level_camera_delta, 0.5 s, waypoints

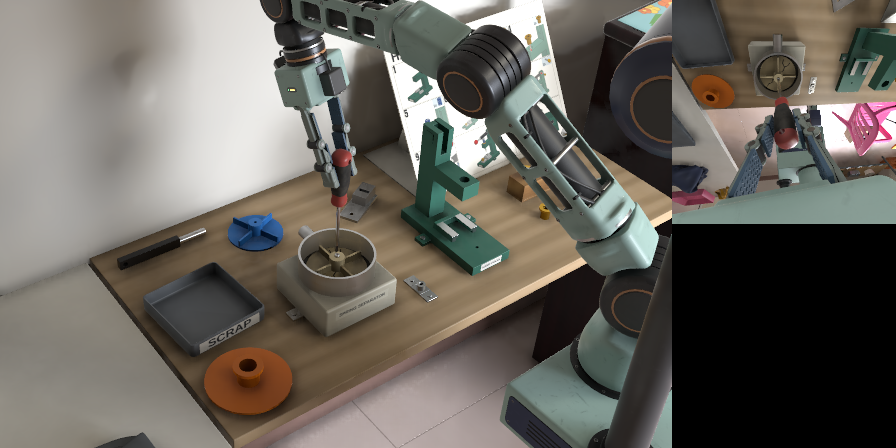R 33 899 1260, 28 93 -23, 63 0 78, 32. Base. Camera 1949, 2 63 78, 100 -3 0

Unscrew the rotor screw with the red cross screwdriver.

R502506497500500501469 B500500500
